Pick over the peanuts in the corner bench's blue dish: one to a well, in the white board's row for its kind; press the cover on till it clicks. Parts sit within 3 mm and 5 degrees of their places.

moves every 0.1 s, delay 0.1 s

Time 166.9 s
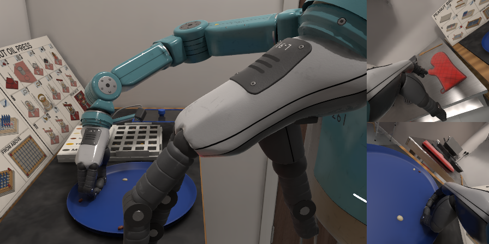C521 R456596398499600495484495402000t518538606i519555608m506543574e509528469 L507540298500600500598500519096t515512623i521394624m504394625e566528249

Rt500499500i500499500
Rt500500499i500498499m500500497
hold
Rt500502499i500497499m500500497
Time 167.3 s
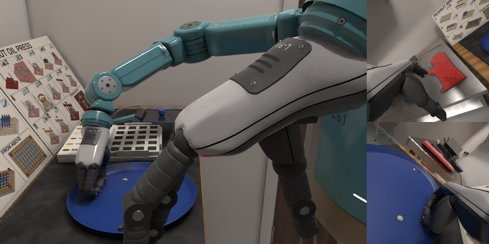C521 R456596398499600495484495402000t518538606i519554607m506543574e509528469 L507540298500600500598500519096t515512623i521394624m504394625e566528249

R500500501m500500497
R500498501m500500497
R500496500m500500497
R500494500
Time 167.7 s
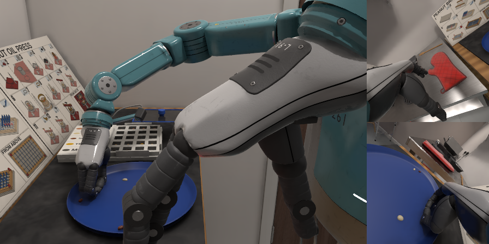C521 R456596399499600495483495401000t518538606i519552607m506543569e509528470 L507540298500600500598500519096t515512623i521394624m504394625e565528249

R500493500t500503499m500501498
R500492500
R500492500
R500492500
